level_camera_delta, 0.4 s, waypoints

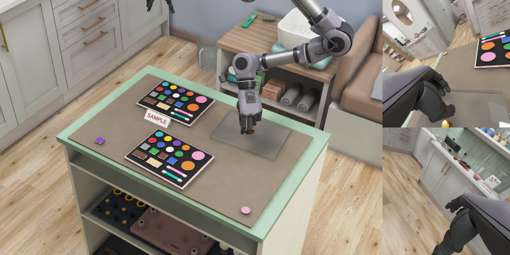R -140 1118 2164, 0 100 0, -97 0 23, 96, tips 15 -12 123, 26 105 124, 5 106 125, -16 106 122, -40 102 103. L 188 1141 1333, 0 100 0, -14 0 99, 28, tips 15 -25 124, 22 -68 125, 5 -68 125, -11 -40 66, -27 -37 59. Base. Camera 1222, 0 65 76, 100 0 0

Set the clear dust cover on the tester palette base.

R500500500 L543509532500483500500t500500500i500501500m500500500r500500500l500500500 B500500500
